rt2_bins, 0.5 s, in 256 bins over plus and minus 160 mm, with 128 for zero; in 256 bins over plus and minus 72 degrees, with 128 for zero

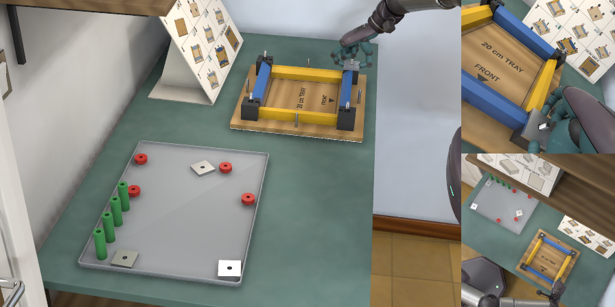R 359 -605 862, -1 2 -100, 100 -2 -1, 25, tips 16 20 107, 16 74 107, 6 45 63, -10 42 56, -22 42 50. Base. Camera 391 1155 1755, 15 -81 -57, -98 -18 0

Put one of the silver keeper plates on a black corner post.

0 128 128 128 128 128 128 160 126 115 133 126 140 133 128 128 132 128 126 130 128 126 132 128 128 128
